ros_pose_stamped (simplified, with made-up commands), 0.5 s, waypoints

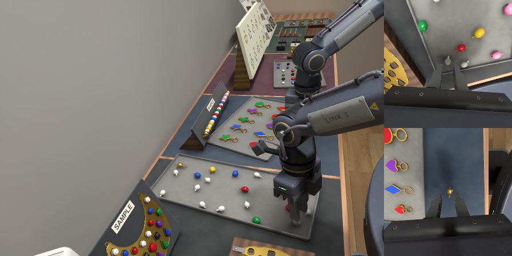R 370 -85 903, -1 -2 -100, -100 -7 1, 26. L 309 224 890, -7 2 -100, -27 -96 0, 21. Base. Camera 205 719 1440, 49 -69 -53, -85 -50 -14
right_pose: {position: {x: 0.3702, y: -0.0854, z: 0.9028}, orientation: {x: 0.733, y: -0.680, z: 0.006, w: 0.011}}
right_gripper: {position: 0.0257}
left_pose: {position: {x: 0.3086, y: 0.2244, z: 0.8903}, orientation: {x: -0.990, y: 0.134, z: 0.034, w: 0.005}}
left_gripper: {position: 0.0215}
base: {forward: 0.0000, left: 0.0000, turn_left: 0.000}

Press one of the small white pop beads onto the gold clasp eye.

right_pose: {position: {x: 0.3649, y: -0.0753, z: 0.8813}, orientation: {x: 0.666, y: -0.746, z: 0.006, w: 0.009}}
left_pose: {position: {x: 0.3062, y: 0.2258, z: 0.8857}, orientation: {x: -0.991, y: 0.133, z: 0.033, w: 0.006}}
base: {forward: 0.0000, left: -0.0001, turn_left: 0.000}
